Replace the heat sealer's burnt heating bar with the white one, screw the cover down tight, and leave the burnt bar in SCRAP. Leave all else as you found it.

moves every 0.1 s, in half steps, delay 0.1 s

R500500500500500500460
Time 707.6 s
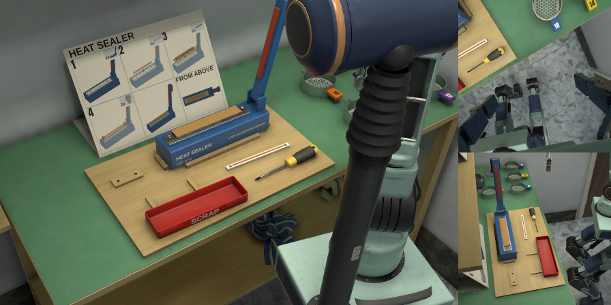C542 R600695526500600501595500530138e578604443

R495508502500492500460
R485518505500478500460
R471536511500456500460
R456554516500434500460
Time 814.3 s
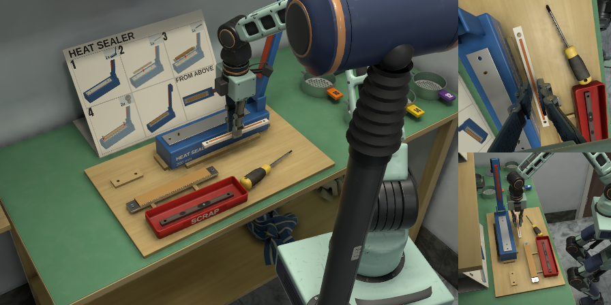C542 R512739538500600500550500414013e566624486

R419458512500496500500
R432466512
R451474508501498503500
R475488504
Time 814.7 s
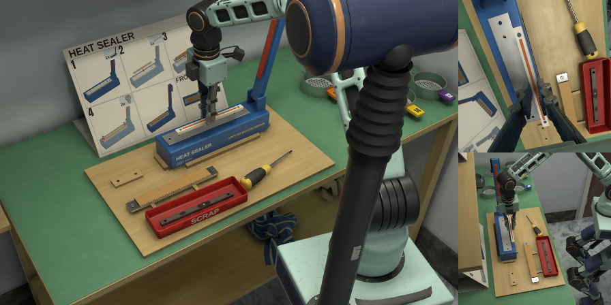C542 R495730540501600499553499415013e557628488

R493500502
R499504502
R500502500
hold
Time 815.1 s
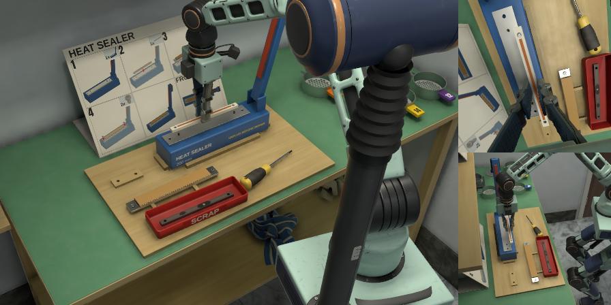C542 R492729541500600500553500415013e555629488

hold
R504506514
R505516527500498500500
R504530536e499530527
R505538534e498532529
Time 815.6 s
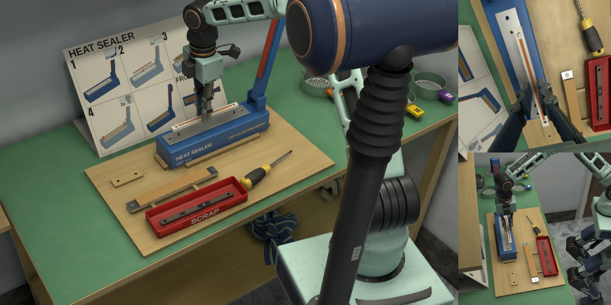C542 R492730544500600500554500416013e555631490

R503532520e498522518
R502522507502498501500
R500514500
R500512500
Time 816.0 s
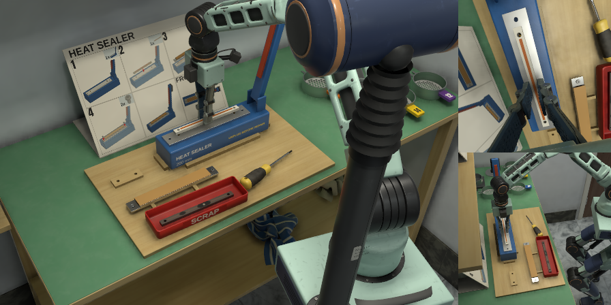C542 R493737549500600500554500416013e555636495

R500510500
R501508498
hold
hold
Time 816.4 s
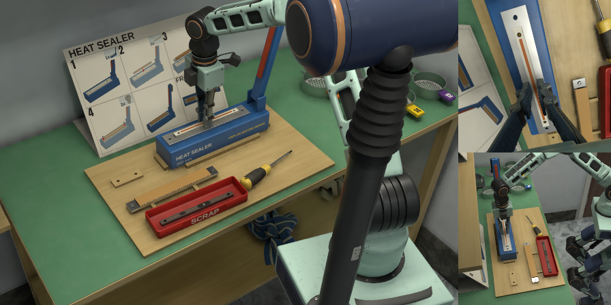C542 R493739549500600500554500416013e554637495

R502502501501500498511
hold
hold
hold
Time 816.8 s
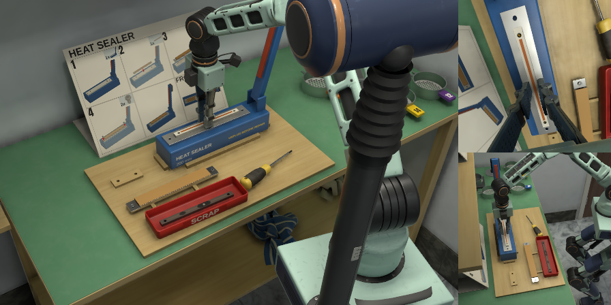C542 R493739549500600500554500416015e554637495

hold
hold
R500496500
R500490500
R498480499
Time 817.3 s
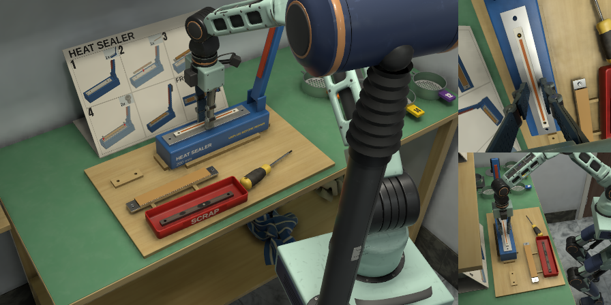C542 R493740549500600500554500416024e554636495

R497472497500500500520
R491464484
R481464464
R467480437
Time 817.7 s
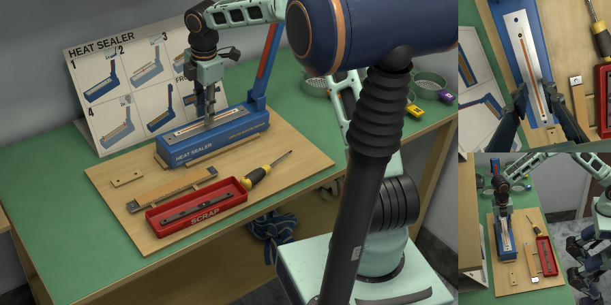C542 R492734547500600501554501416034e554634493

R455500416
R452510407e482482474
R452512407
R452518409
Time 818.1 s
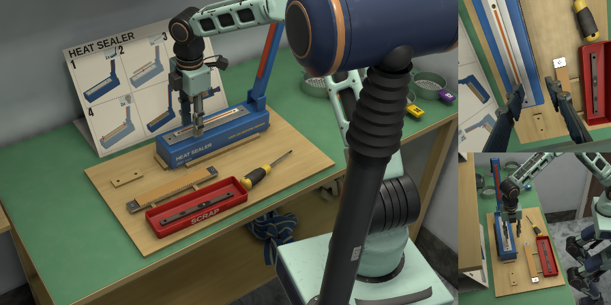C542 R485732533500600501554501416044e551628486

R452522409
R454528409
R455530416
R464524434
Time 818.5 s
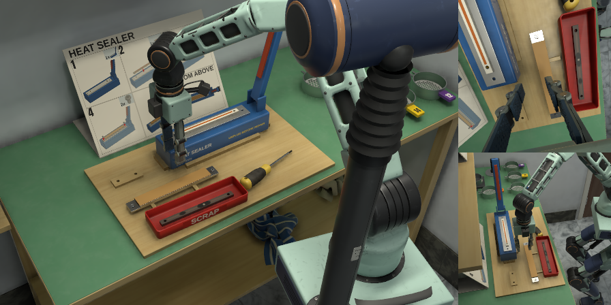C542 R473737511500600501554501416044e544626480

R477516456
R491508478
R496504492
hold
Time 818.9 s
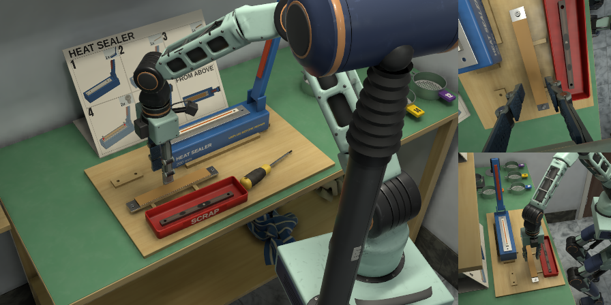C542 R467741500500600501554500416044e539627478

hold
R507514505
R512532508500502500500e500512517
R514550509
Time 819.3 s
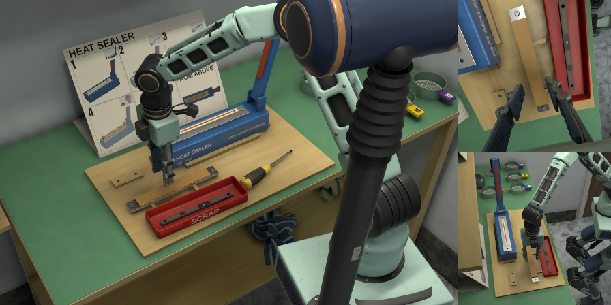C542 R468743501500600501554500416044e539627478

R511558506499502502500
R508548503
R502528501500500500500
R500516500
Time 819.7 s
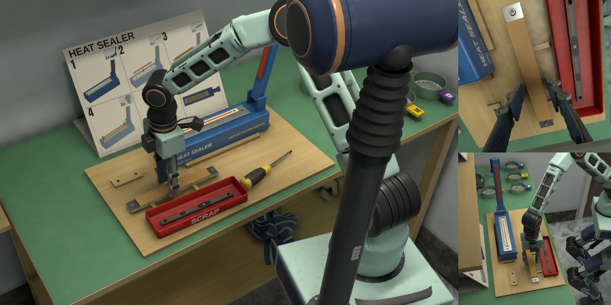C542 R470753502500600500553500415044e538631482

R500510500
hold
hold
R499500502500500500460
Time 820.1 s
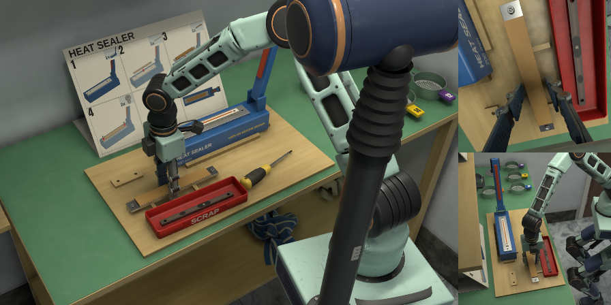C542 R470756502500600500553500415044e537632483

R499500502500500500460
R500500500500500500460
R500500500500500500468
hold
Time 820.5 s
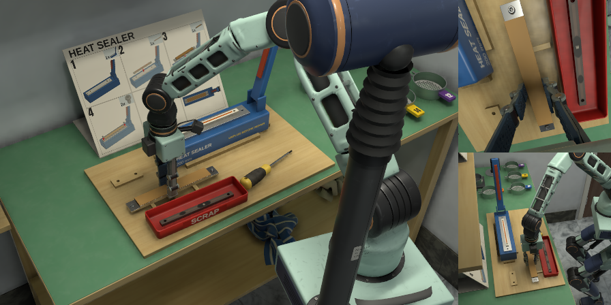C542 R470756502500600500553500415031e537632483

hold
hold
hold
R500494500
R500488500
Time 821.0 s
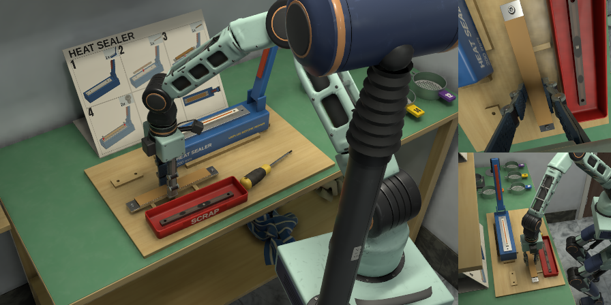C542 R470756502500600500553500415031e537632483

R500480500
R501470503
R508454513
R516440527
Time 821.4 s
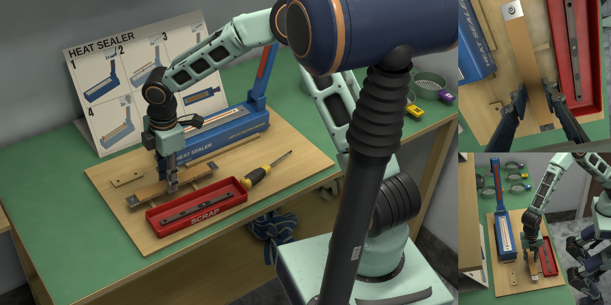C542 R470750502500600500553500415031e538630481

R531440549e541482504
R542448568e544490513
R548456579
R548460579
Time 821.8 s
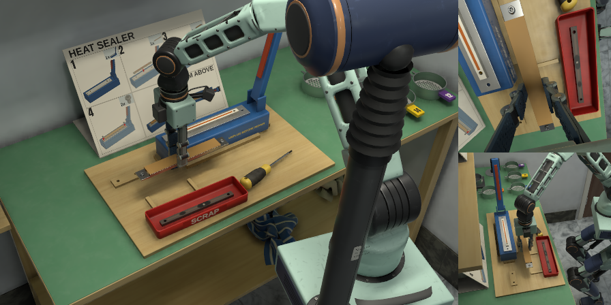C542 R476739512500600500553500415031e547626481

R548462581
R548464581501502498500
R540472565
R528480546
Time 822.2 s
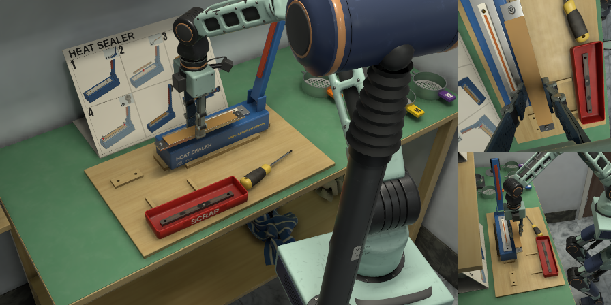C542 R487730530500600500553500415031e554626484

R515492524
R506502508
hold
hold
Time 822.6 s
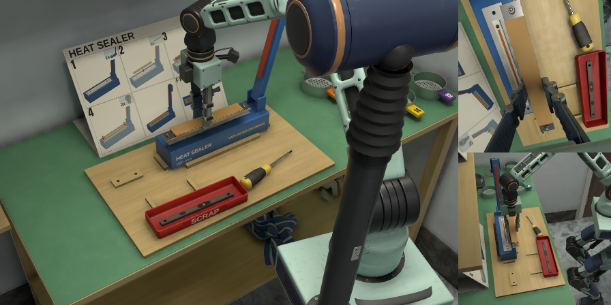C542 R491728536500600500552500415031e555627486

hold
R499506521
R498514542503498499500e493528527
R498530552503498497500e488538534
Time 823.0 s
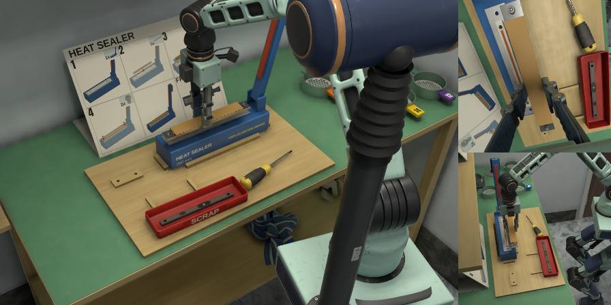C542 R491729539501600500553500415031e555628487

R500538549503498497500
R498532529
R499522508503500499500
R500516500
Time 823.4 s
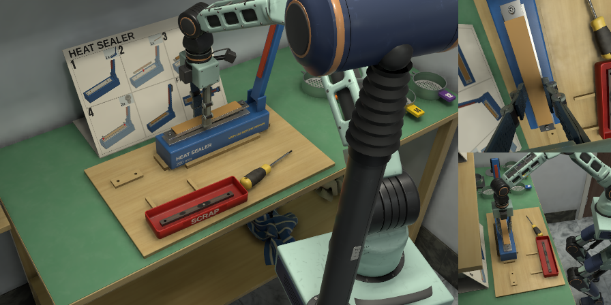C542 R491736547503600501554500416031e552635493

R500514500
R500508500
hold
hold
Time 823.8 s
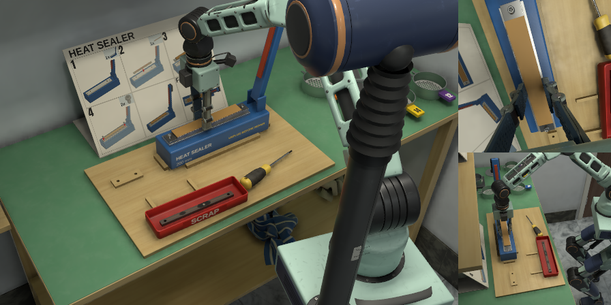C542 R491739547502600502554500416031e552636494

R500504500
R500508500
hold
R500506500
R500506500
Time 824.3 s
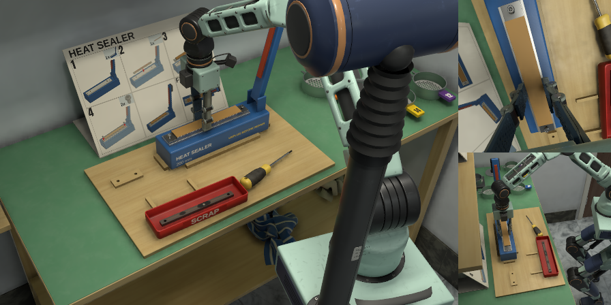C542 R491739547502600501554500416031e552637494

R500506500503500497511
hold
R500504500501500498500
hold
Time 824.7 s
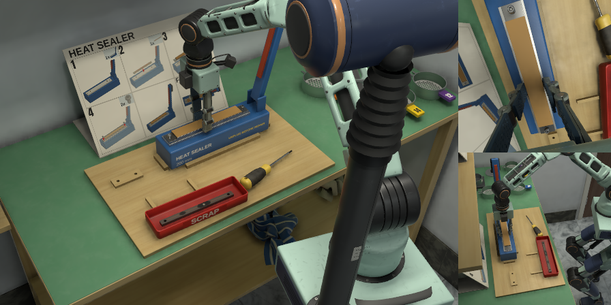C542 R491740547502600502554500416042e552636494

hold
hold
R501498498
R501492498
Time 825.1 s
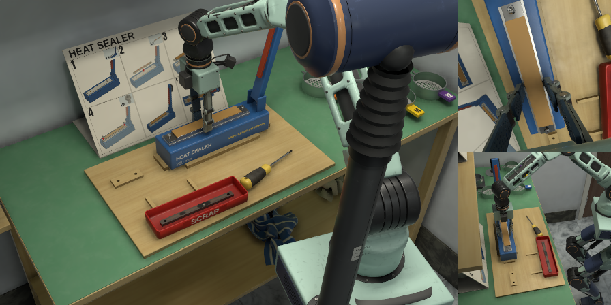C542 R491740547503600502554500416042e552637494

R498480499
R499472497
R510466482500498500500
R528466463500494500500
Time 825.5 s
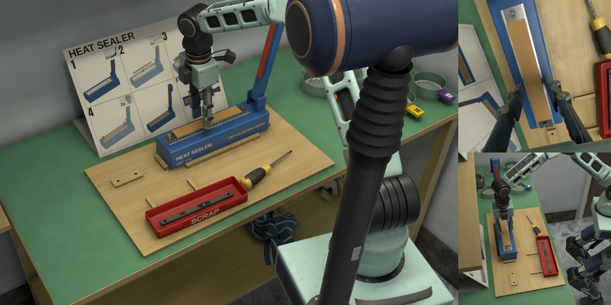C542 R491735546503600502554500416042e552635493

R547482438499490502500e548446462
R561504418497488501500e557444454
R566518409497486501500
R567520407497486501500
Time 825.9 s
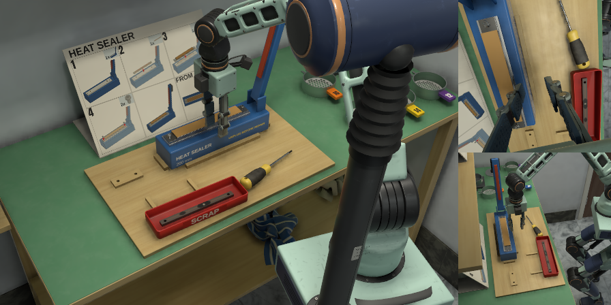C542 R500733534502600502559501419042e561624484

R567520407496484501500
R563518412496486501500
R551516429496490501500
R536512451497492501500
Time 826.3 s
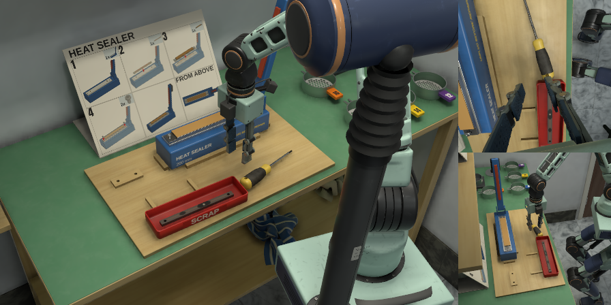C542 R514737514500600501568501427042e569614470

R519506477
Re508500503
hold
hold
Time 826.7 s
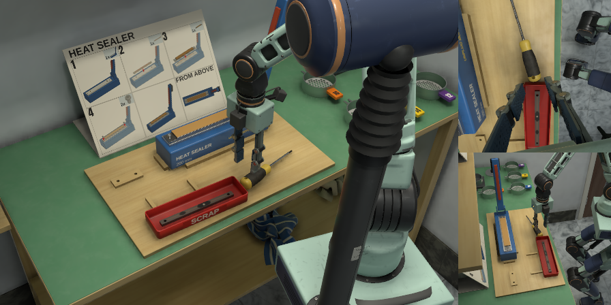C542 R519739507500600501570501429042e571611466

R501508503507500492500
R504518506517500483500
R509538510527498471500
R514554514533498467500
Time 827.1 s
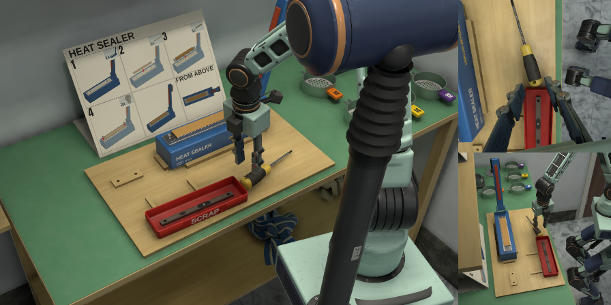C542 R520742508509599508570500429042e568611466

R514560515528498476500
R512552515515498486500
R511540512
R508528507
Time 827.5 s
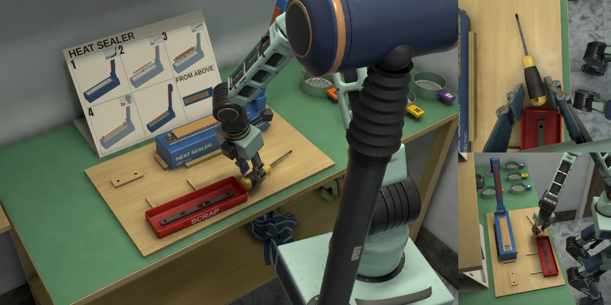C542 R523754511524594524571499430042e554617471

R505518504
R501510503
R501504503
R502500501502500501460
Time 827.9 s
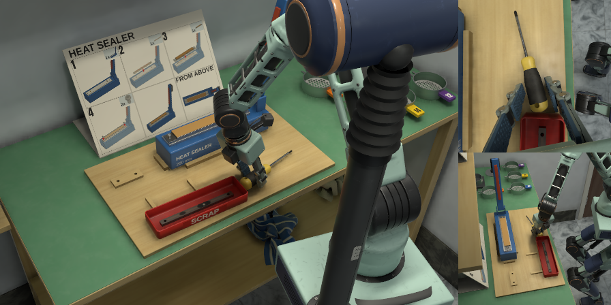C542 R524757512524594524571500430042e551619474

R500500500500500500460
R500500500500500500460
R500500500500500500463
hold
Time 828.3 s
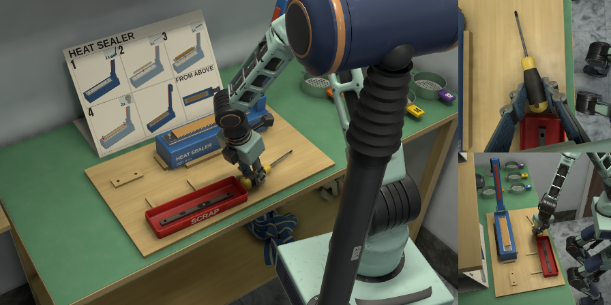C542 R524757512524594524571500430032e551619474

R500500500
hold
hold
R500496500e508500503
R500490500
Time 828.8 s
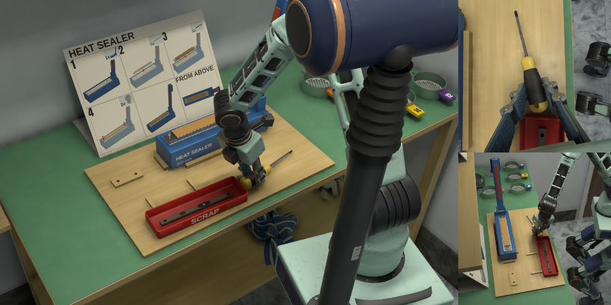C542 R524757512524594524571500430032e551619474

R500480500
R500470500500498500500
R503450503494486504500
R506434508488470511500
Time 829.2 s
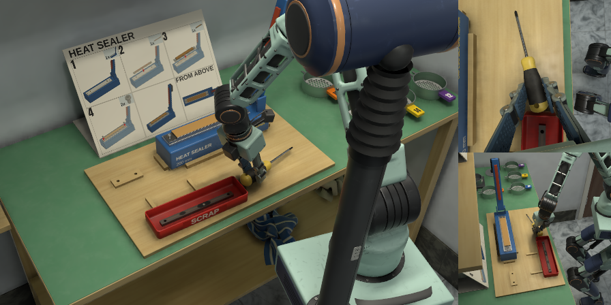C542 R524753512523594524572500430032e554617472

R509438512478456513500
R510452514472446513500
R509458518467438514500e577500510
R512454519464432511500e575514533
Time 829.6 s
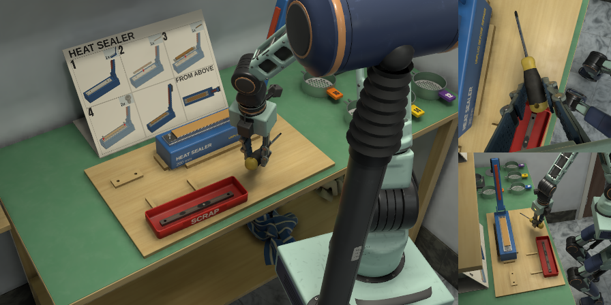C542 R525740514508598515590499456032e569610464

R515452518461428507500e566528553
R515450518459426502500e549544572
R514450520457424495500e527556584
R513452522462428489500e500562585
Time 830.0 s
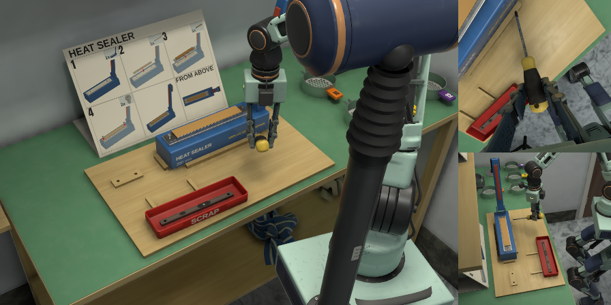C542 R528730518501599489600500508032e583616474

R509462522469438487500e478558573
R499478527481458489500
R490496528490480492500
R492502516
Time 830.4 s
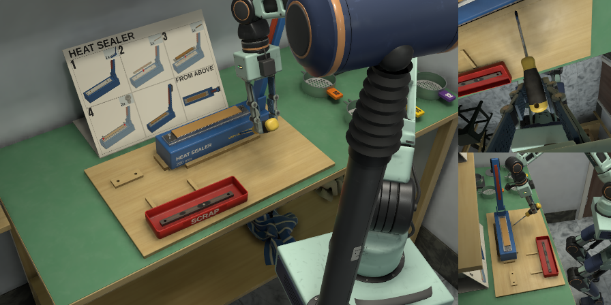C542 R530721523517594470586500550032e581627489

R499502504500498500500
hold
hold
R492486510505500504500
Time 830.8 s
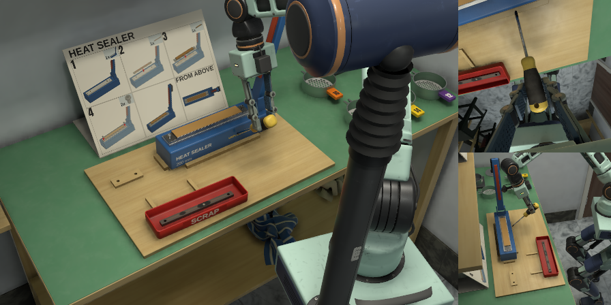C542 R529722525519593469585500553032e579630492

R484474522512500508500
R477464534519500511500
R468460548526500516500
R466462554526500518500
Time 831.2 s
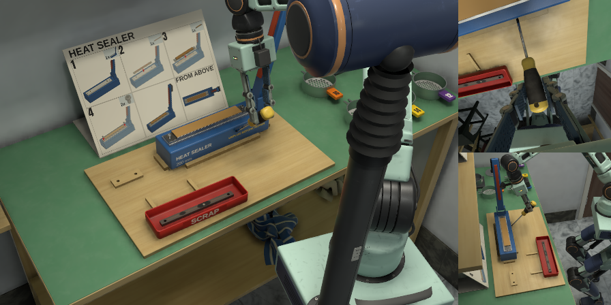C542 R527717529516596475585500553032e579627490

R465470556526500518500
R461478562527500518500e505490491
R463482557526500516500e503496499
R470490549516500510500
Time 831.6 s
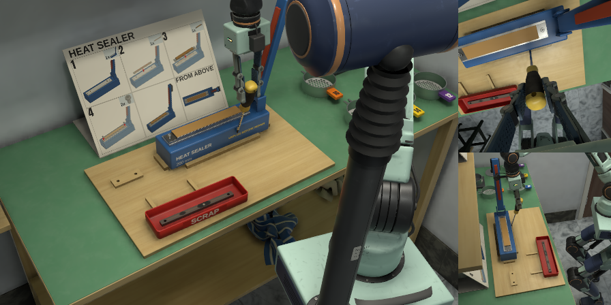C542 R519710541504600493585500553031e579625487

R477496536509500505500
R486500521
hold
R501492498
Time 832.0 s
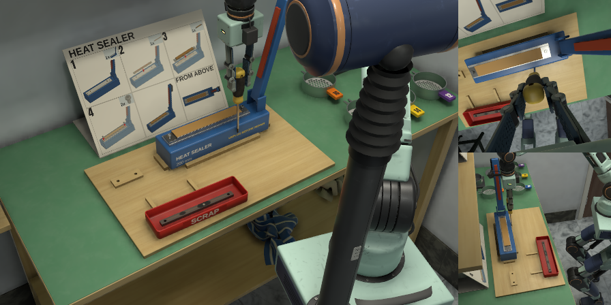C542 R514709549501600500585499553031e577627489

R505482493501496503500
R505466493501470503500
R503454497500438500500
R496444499500414500500
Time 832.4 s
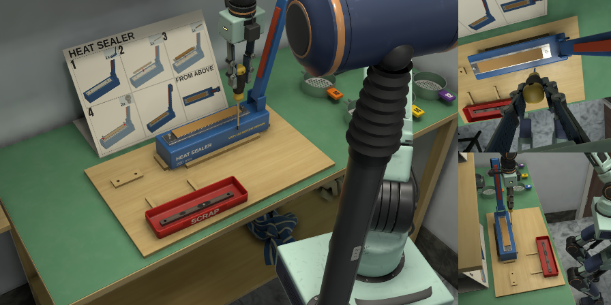C542 R515705548499600501579500561031e579625487

R487444495500398500500e502514520
R466464488501392498500e489524530
R447486483501390498500
R433500480501390498500
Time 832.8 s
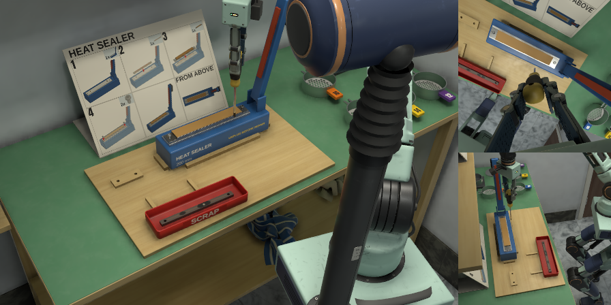C542 R512694547499600501519499598031e580628490

R431500480500392500500
R430502477500390500500e455534531
R430502477500390500500e454538528
R431502478502392501500e451534525
